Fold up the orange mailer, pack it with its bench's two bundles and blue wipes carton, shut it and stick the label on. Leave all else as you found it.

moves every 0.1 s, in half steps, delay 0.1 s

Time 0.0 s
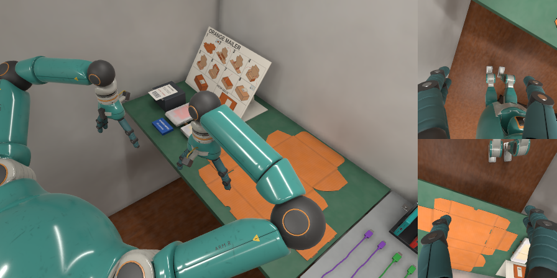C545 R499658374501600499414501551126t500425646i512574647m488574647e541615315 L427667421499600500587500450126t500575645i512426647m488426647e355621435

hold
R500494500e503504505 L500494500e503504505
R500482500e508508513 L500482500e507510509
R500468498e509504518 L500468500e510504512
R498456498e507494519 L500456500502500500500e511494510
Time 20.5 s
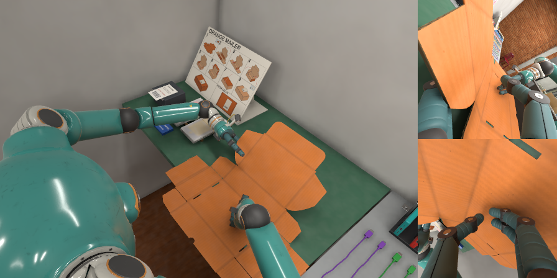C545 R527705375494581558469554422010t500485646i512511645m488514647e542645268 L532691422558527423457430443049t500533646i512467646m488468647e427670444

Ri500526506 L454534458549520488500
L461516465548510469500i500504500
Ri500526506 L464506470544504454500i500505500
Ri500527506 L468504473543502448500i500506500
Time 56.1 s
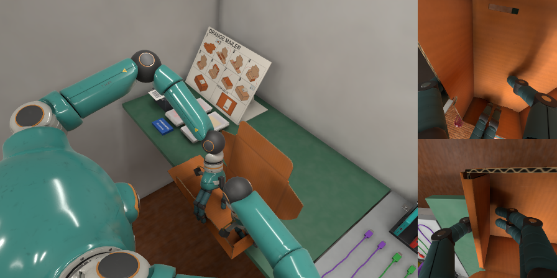C545 R534703351526596495440520578028t500477645i512522646m488522646e546635285 L507705375503590457574527562081t500544644i512447647m488446646e454611437

R499504504487500492500
R500502502
hold
R502500502500500500500t500503500i500498500m500498500
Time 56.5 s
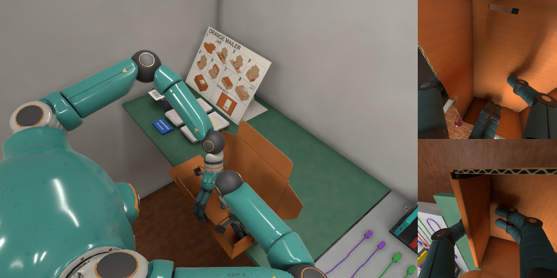C545 R533703351532594486442531575028t500477645i512522646m488522646e546636292 L507705375503590457574527562081t500544644i512447647m488446646e454611437

R502502502t500505500i500496500m500496500
Rt500505500i500496500
Rt500499500i500496500m500496500
Rt500499499i500496500m500496500
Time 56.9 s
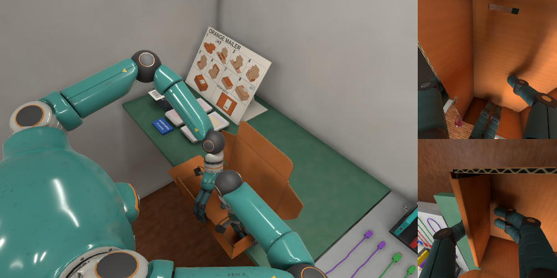C545 R533703351533594486442531575023t500479646i512519646m488519646e546636293 L507705375503590457574527562081t500544644i512447647m488446646e454611437

Ri500496500m500496500
Ri500496500m500496500
Ri500496500m500496500
R502500500t500499500i500496500m500496500
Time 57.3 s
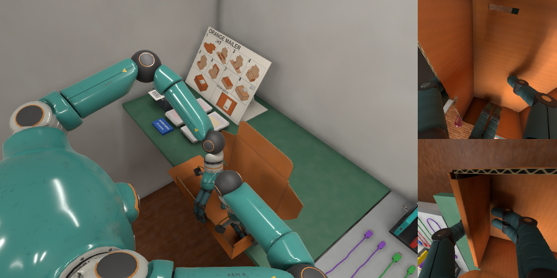C545 R533703351533594486442531575020t500478645i512514646m488515646e546636293 L507705375503590457574527562081t500544644i512447647m488446646e454611437

Ri500495500m500496500
Ri500495500m500496500
Ri500495500m500496500
Ri500495500m500496500
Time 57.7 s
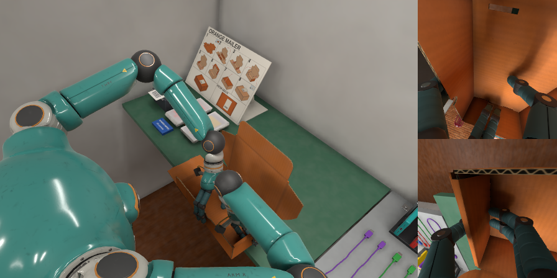C545 R533703351532594486442531575016t500477645i512509647m488510646e546636293 L507705375503590457574527562081t500544644i512447647m488446646e454611437

Ri500496500m500496500
Rt500502500i500499499m500499500
Rt500508498i500494497m500496498
Rt500517494i500488494m500490495
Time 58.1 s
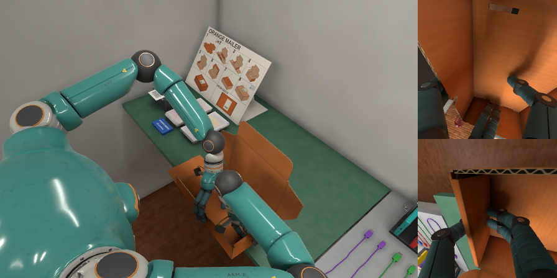C545 R533703351533594486442531575011t500478645i512506647m488506646e546636293 L507705375503590457574527562081t500544644i512447647m488446646e454611437

Rt500522490i500483491m500486492
Rt500520491
R502500500505500505500t500521491i500482491m500487494
R502498498513500510500
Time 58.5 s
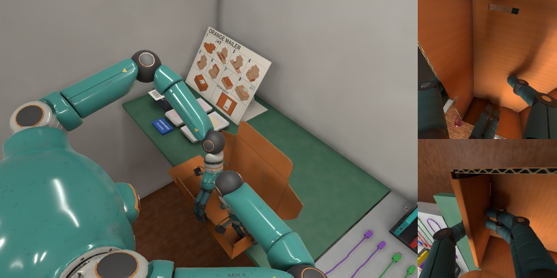C545 R533703351532594487442530576005t500481644i512505646m488502644e546636292 L507705375503590457574527562081t500544644i512447647m488446646e454611437

R505498497518500513500
R505498497518500513500t500520491m500487493
R505498497516498513500
R507500495518500515500
